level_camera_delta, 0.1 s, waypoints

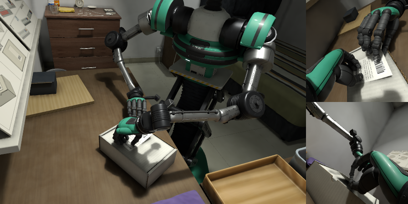R 13 526 629, 9 42 -90, 5 -91 -42, 36, tips 17 17 123, 21 68 126, 4 68 125, -13 68 122, -27 70 109. L -24 552 556, -2 99 11, 85 7 -51, 15, tips 15 -32 124, 21 -62 125, 4 -62 125, -13 -63 122, -28 -65 109. Base. Camera 1402, 6 56 83, 99 -11 0

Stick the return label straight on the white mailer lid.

R498500501500500500499t496501501i500500500m500500500r500500500l500501500 L500504500500499501502t499503500m500499500l500500500 B500500500
